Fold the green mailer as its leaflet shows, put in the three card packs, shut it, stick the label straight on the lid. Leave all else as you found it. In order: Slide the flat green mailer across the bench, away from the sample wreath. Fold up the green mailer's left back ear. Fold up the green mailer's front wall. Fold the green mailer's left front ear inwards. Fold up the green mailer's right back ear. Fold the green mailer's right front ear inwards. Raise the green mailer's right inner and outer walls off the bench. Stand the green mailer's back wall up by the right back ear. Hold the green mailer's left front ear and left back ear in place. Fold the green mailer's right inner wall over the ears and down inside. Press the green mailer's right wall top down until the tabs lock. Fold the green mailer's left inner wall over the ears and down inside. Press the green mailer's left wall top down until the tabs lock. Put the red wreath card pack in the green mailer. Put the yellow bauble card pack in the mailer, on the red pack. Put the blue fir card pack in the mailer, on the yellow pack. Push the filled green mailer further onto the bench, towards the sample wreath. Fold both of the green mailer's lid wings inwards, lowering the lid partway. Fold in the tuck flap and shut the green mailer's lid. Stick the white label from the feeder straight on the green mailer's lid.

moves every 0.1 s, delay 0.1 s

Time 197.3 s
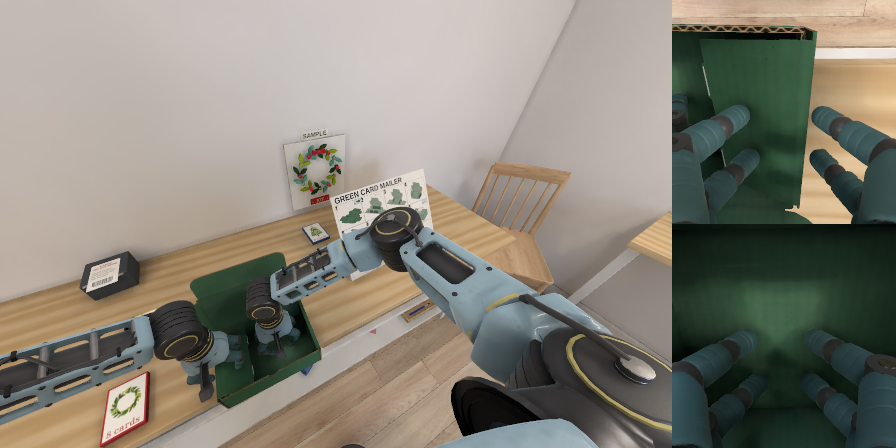C540 R460660317499600503410500456032t518474632i519522631m481520631r481479631e529571323 L432647299498600510410502456042t519527631i519469632m481473631r481528631e386560242

Rt500504500 L499507499498501501500
Rt500504500 L500508499498501501500i500507499
Rt500504500 L500508499i500506499
L500508499
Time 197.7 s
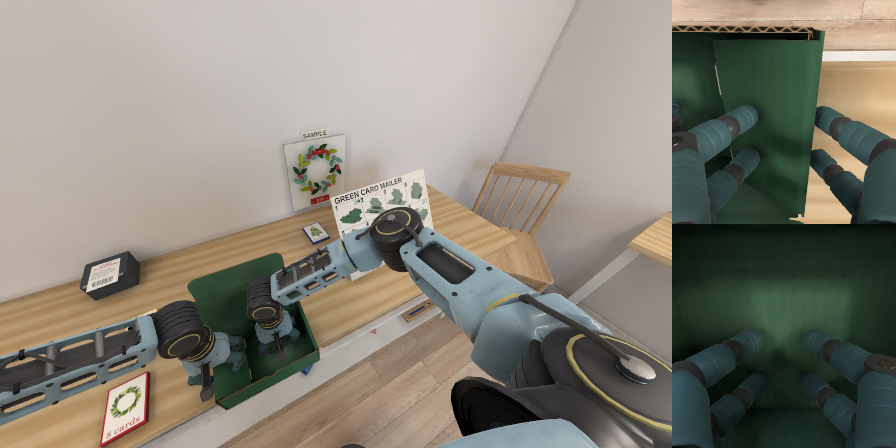C540 R460660317498600503410500456027t519477632i519521631m481520631r481479631e529571323 L432649298498600507410501456036t519527631i519474631m481473631r481527631e387561243

L500508499
L500508499i500502500
Rt499503499 L500509498
L500509498i500499501
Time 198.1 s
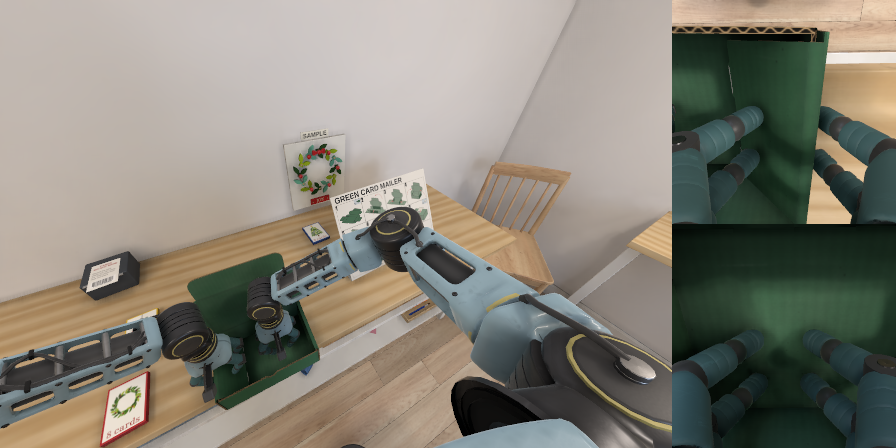C540 R460660317499600503410500456026t519478632i519521631m481520631r481479631e529571323 L432651298497600507410501456033t519527631i519478630m481473631r481527631e387563244

L500508499i500498501
L500508499i500497501
L500508499
Rt501501500 L500508499i500498501e503501504
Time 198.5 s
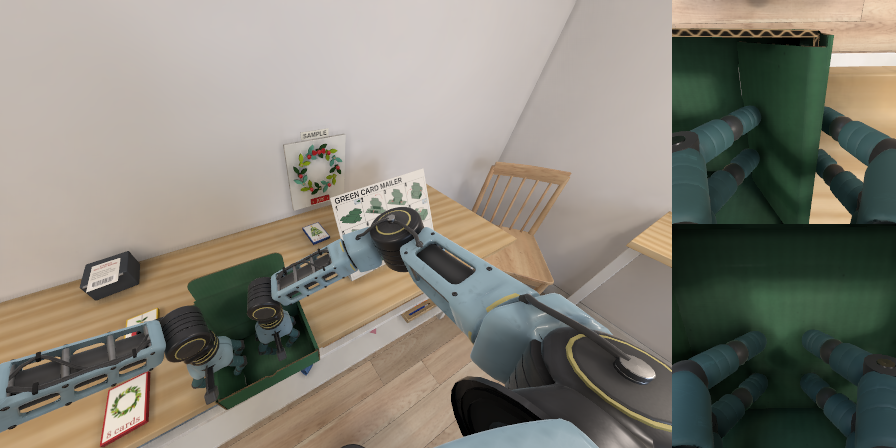C540 R460661317498600503410500456024t518480631i519521631m481520631r481479631e529571323 L432654298497600507410501456035t519527631i519475631m481473631r481527631e388564244

L500507499
Ri500501500 L501507499
L501508499
Rt501500500 L500508499
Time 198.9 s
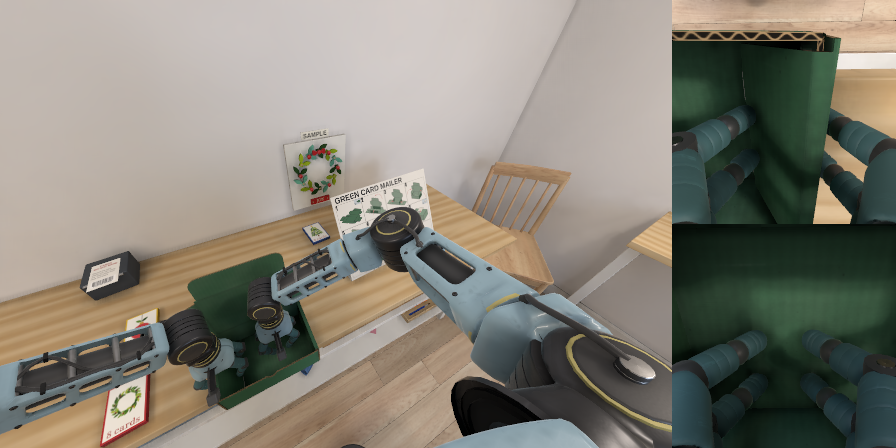C540 R460661317498600503410500456024t519480631i519520631m481520631r481479631e529571323 L432656298497600507410501456038t519527631i519472632m481473631r481527631e389564245

Rt500499500 L500506499i500501499
L500504499
hold
Li500502500
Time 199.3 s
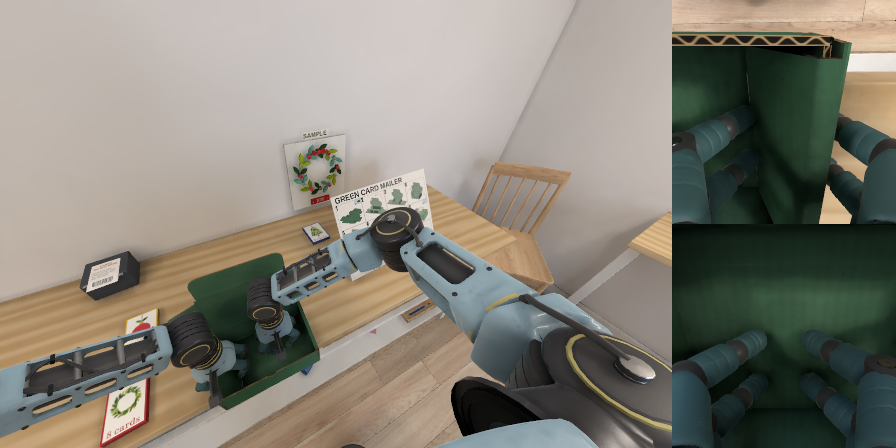C540 R460661317498600503410500456024t519480631i519520631m481520631r481479631e529571323 L432659298497600507410501456038t519527631i519472631m481473631r481527631e389566245

Rt500499501i500502501
Rt500498501
Lt500496500i500501500m500505500r500495500
L500501499i500499500
L500502499t500496500m500500501r500495500
Rt500497501 Lt500499500i500504499m500504499r500497499
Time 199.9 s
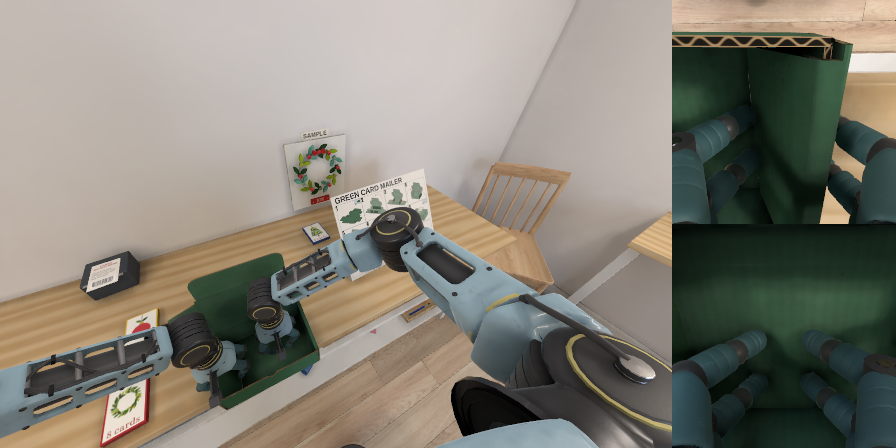C540 R460661317498600503410500456024t519480631i519520631m481520631r481479631e529571323 L432659298497600507410501456036t519524631i519472631m481475631r481525631e389566245

L499501499t500489497i500520495m500520494r500482494
L498500498t500480492i500533487m500533485r500469486
Ri500503501 L498499498t500477490i500534484m500535482r500465482
L498497498i500528486m500529484
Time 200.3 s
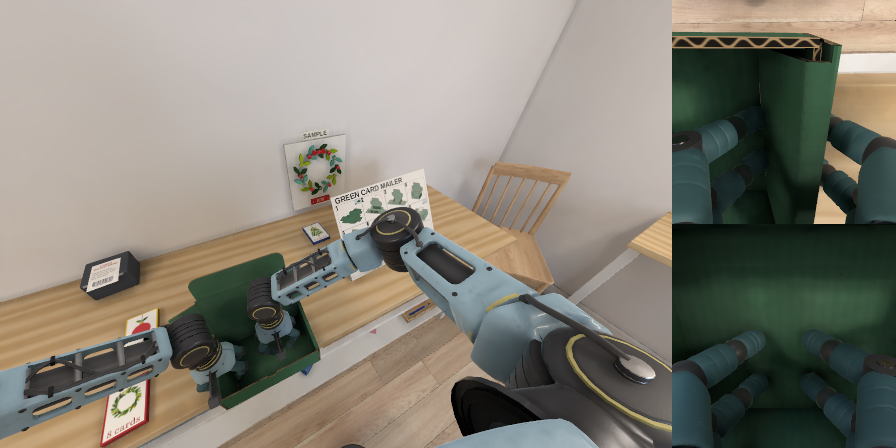C540 R460661317498600503410500456025t519479631i519521631m481520631r481479631e529571323 L432660298497600507410500456021t519519630i519481629m481482630r481519630e389566245

L499496499t500485493i500520490m500522488
Rt499500500 L500496500t500484493i500519490m500522488r500472484
L500496499
Ri500504501 L500496499
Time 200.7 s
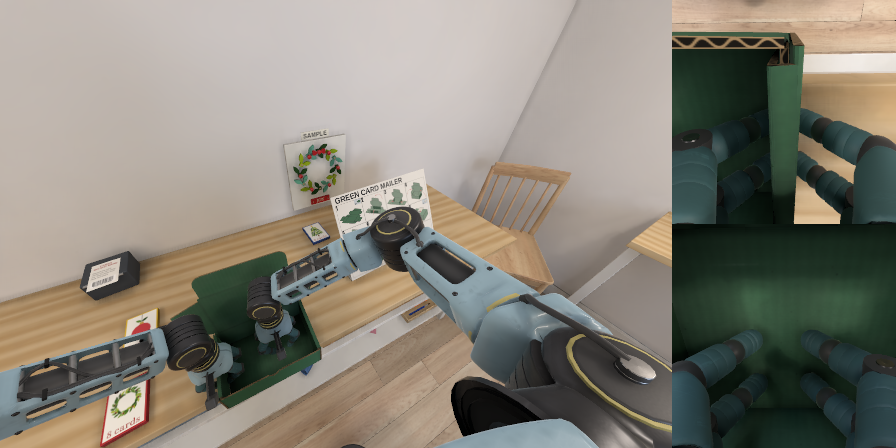C540 R460660317498600503410499456026t519477631i519520631m481520631r481479631e529571323 L430659297497600507410500456003t519511627i519491626m481491627r481511627e388566244

Rt500501500i500505501 Li500521489m500524487
Rt500501500 L500498500m500524486
Ri500505502
Rt500501500i500505502
Rt500501500
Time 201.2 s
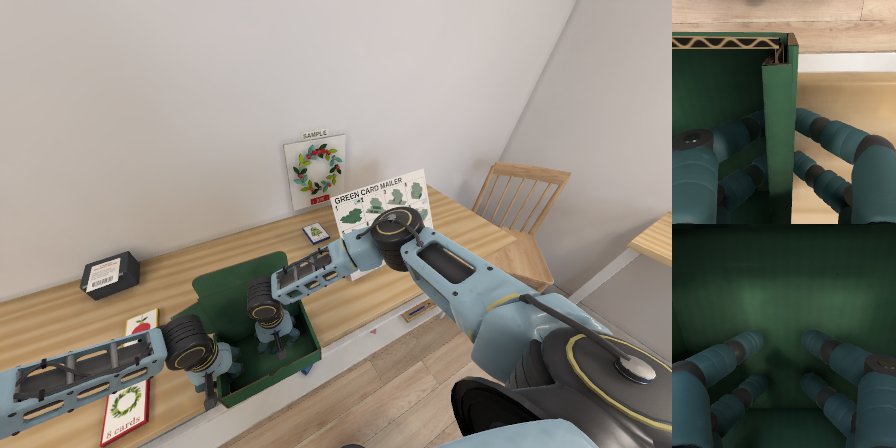C540 R460660317498600502410499456026t518478631i519520631m481520631r481479631e529571323 L430659297497600507410500456003t519510627i519491627m481491628r481510628e388565244

Ri500505502
Rt500502500
Ri500506502
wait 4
L500500499
hold
Ri500506502
hold
